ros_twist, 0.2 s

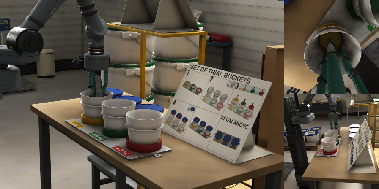R 460 -98 94, 0 0 -100, -12 -99 0, 40. Base. Camera -443 -1768 606, 54 80 -25, 83 -56 2

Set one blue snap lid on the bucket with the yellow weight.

twist: {linear: {x: 0.000, y: 0.000, z: 0.145}, angular: {x: 0.00, y: 0.00, z: 0.00}}
gripper: {position: 0.056}
cmd_vel: {linear: {x: 0.000, y: 0.000}, angular: {z: 0.00}}
